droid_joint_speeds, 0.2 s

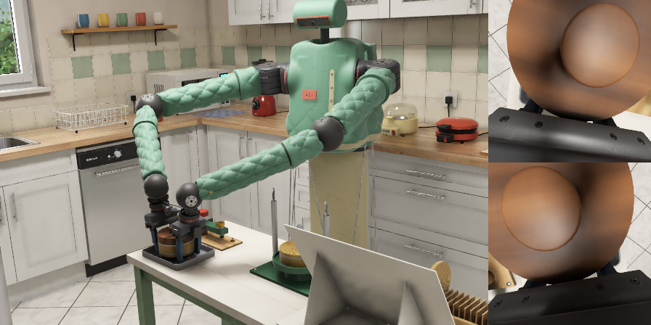R joints 80 52 -106 87 89 -58 -32, 834 -378 29, 6 13 -99, 92 -38 0, 64. L joints 77 -7 -103 48 95 -68 -58, 882 -263 30, -6 -13 -99, -93 38 1, 63. Torso joints 740. Base. Camera 2415 626 762, -89 -39 -24, -39 92 -5

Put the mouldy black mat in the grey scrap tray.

[-0.05, -0.05, -0.02, -0.06, -0.05, -0.01, -0.01, 0.45, -0.04, -0.06, -0.05, -0.09, -0.08, -0.01, 0.00, 0.45, 0.001, 0.000, 0.000, 0.00]
